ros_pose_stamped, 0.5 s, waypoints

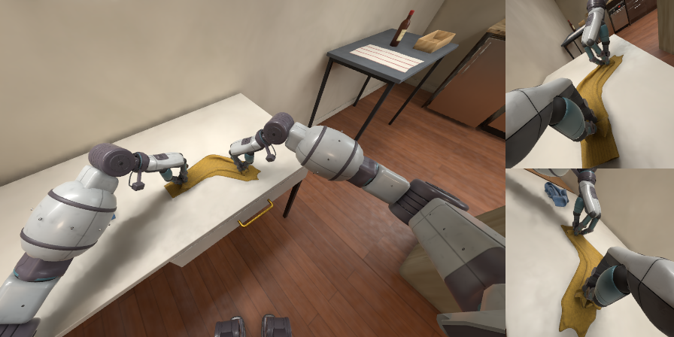R 642 21 171, 1 6 -100, 31 95 6, 0, tips 20 52 152, 31 60 154, 6 61 154. L 594 260 170, 4 -4 -100, -71 70 -6, 0, tips 21 -44 153, 30 -61 154, 6 -57 152. Base. Camera 191 -4 748, 60 -3 -80, -5 -100 0
right_pose: {position: {x: 0.6420, y: 0.0206, z: 0.1712}, orientation: {x: 0.158, y: 0.987, z: 0.030, w: 0.001}}
right_gripper: {position: 0.0000}
right_thumb: {thumb_x: 0.0205, thumb_y: 0.0516, thumb_z: 0.1524}
right_index: {index_x: 0.0306, index_y: 0.0605, index_z: 0.1543}
right_middle: {middle_x: 0.0062, middle_y: 0.0607, middle_z: 0.1540}
left_pose: {position: {x: 0.5936, y: 0.2600, z: 0.1698}, orientation: {x: -0.386, y: 0.922, z: -0.028, w: 0.011}}
left_gripper: {position: 0.0000}
left_thumb: {thumb_x: 0.0209, thumb_y: -0.0444, thumb_z: 0.1534}
left_index: {index_x: 0.0303, index_y: -0.0609, index_z: 0.1544}
left_middle: {middle_x: 0.0056, middle_y: -0.0573, middle_z: 0.1518}
base: {forward: 0.0000, left: 0.0000, turn_left: 0.000}

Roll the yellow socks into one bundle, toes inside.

right_pose: {position: {x: 0.6408, y: 0.0192, z: 0.1703}, orientation: {x: 0.158, y: 0.987, z: 0.030, w: 0.000}}
right_gripper: {position: 0.0002}
right_thumb: {thumb_x: 0.0245, thumb_y: 0.0766, thumb_z: 0.1404}
right_index: {index_x: 0.0287, index_y: 0.0445, index_z: 0.1458}
right_middle: {middle_x: 0.0067, middle_y: 0.0562, middle_z: 0.1495}
left_pose: {position: {x: 0.5930, y: 0.2615, z: 0.1687}, orientation: {x: -0.386, y: 0.922, z: -0.028, w: 0.010}}
left_thumb: {thumb_x: 0.0249, thumb_y: -0.0749, thumb_z: 0.1404}
left_index: {index_x: 0.0289, index_y: -0.0454, index_z: 0.1469}
left_middle: {middle_x: 0.0061, middle_y: -0.0568, middle_z: 0.1498}
